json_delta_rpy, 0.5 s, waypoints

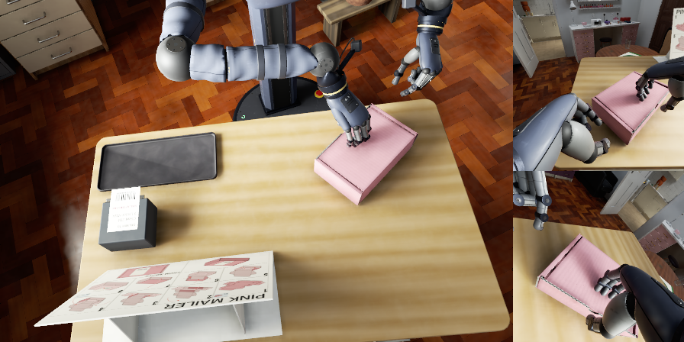R 529 18 85, -6 -3 -100, 88 47 -7, 41, tips 14 19 124, 21 75 125, 5 76 125, -13 77 121, -28 78 109. L 471 178 115, 5 -55 -83, -100 -8 0, 13, tips 15 -27 124, 15 -67 126, 6 -43 74, -10 -40 66, -21 -39 60. Camera 1003 -280 943, -45 4 -89, 28 95 -10

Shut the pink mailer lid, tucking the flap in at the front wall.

{"right": {"position": {"x": -3.2, "y": -24.7, "z": 34.6}, "rotation": {"roll": 1.4, "pitch": -3.4, "yaw": -1.7}, "grip": 0.32, "thumb": {"thumb_x": 1.0, "thumb_y": 4.0, "thumb_z": 1.0}, "index": {"index_x": 0.1, "index_y": -6.8, "index_z": 0.8}, "middle": {"middle_x": -1.0, "middle_y": -9.0, "middle_z": 1.0}, "ring": {"ring_x": 0.0, "ring_y": -10.0, "ring_z": 0.0}, "little": {"little_x": 0.0, "little_y": -5.1, "little_z": 0.0}}, "left": {"position": {"x": 0.2, "y": 0.1, "z": -0.2}, "thumb": {"thumb_x": -0.2, "thumb_y": -0.1, "thumb_z": 0.0}, "index": {"index_x": -0.6, "index_y": 0.1, "index_z": -0.1}, "middle": {"middle_x": -0.1, "middle_y": 0.1, "middle_z": 0.1}, "ring": {"ring_x": 0.0, "ring_y": 0.0, "ring_z": 0.2}, "little": {"little_x": 0.2, "little_y": 0.0, "little_z": 0.0}}}
